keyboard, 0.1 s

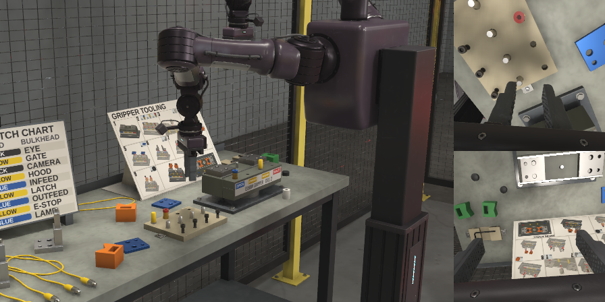R 40 257 2105, 0 100 0, -62 0 -79, 110. L -98 536 1764, 1 100 1, -34 0 94, 31. Base. Camera 657, 0 25 97, 100 -1 0

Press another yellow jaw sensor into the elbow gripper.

L> a18 f6 s16 q4
